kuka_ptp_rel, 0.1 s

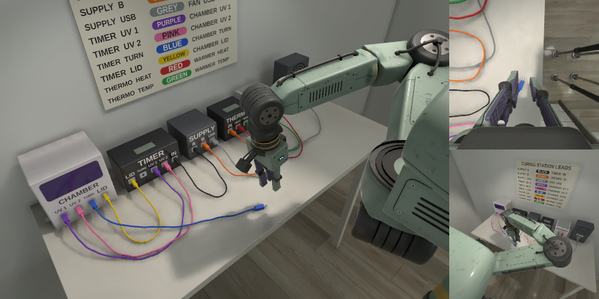R joints 71 110 -79 142 107 -92 162, 513 -29 96, 0 -21 -98, -100 2 0, 22. Torso joints 592. Base. Camera 156 394 647, 61 -48 -63, -63 -77 -3

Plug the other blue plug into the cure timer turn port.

PTP_REL {A1 -0.63, A2 -0.04, A3 -0.69, A4 -0.01, A5 -0.41, A6 0.33, A7 0.73}
